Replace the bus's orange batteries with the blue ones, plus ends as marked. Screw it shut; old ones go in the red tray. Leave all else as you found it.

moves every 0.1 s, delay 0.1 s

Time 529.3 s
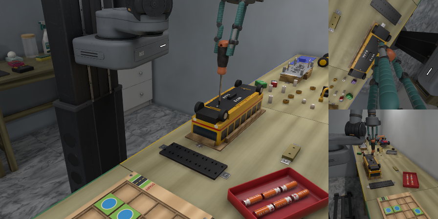C525 R546544449486598484430479432037e510441445

R494500502500443501500
R494500501501443501500
R494499500501443501500
R494499498501443501500
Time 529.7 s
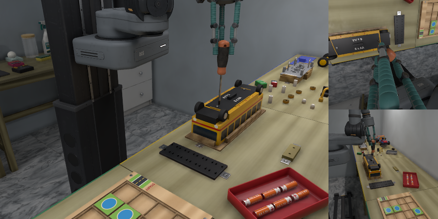C525 R544544450504598479507479403037e500439443

R494500497500443501500
R494501496500442501500
R496500496500449501500
R498500497501460501500
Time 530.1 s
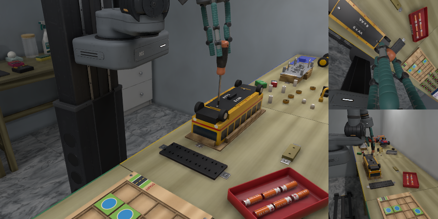C525 R541544449519598490582478447037e485438434

R499500498500475501500
R500500499500489500500
hold
hold
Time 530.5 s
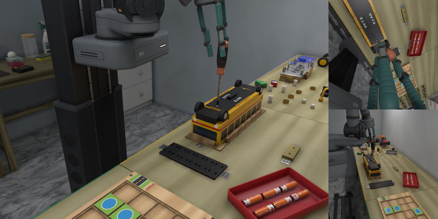C525 R541544448521598495592479468037e482438433

hold
hold
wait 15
R499502500
R499504500499500500500
